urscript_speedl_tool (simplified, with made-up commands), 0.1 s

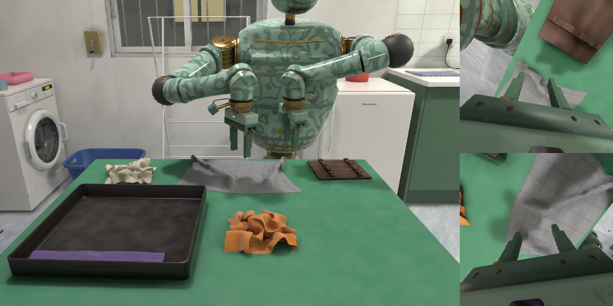R 30 369 999, -1 100 1, -53 -2 85, 60. L 199 384 1112, 1 99 11, 30 10 -95, 48. Base. Camera 479, 0 36 93, 100 1 0

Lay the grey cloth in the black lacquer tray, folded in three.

right: speedl(in_tool([-0.063, -0.103, 0.016, -0.07, 0.01, -0.70]), a=5)
right: rq_move(116)
left: speedl(in_tool([-0.001, -0.020, 0.010, 0.04, 0.06, -0.57]), a=5)
left: rq_move(145)
set_base([0.000, 0.000, 0.00])
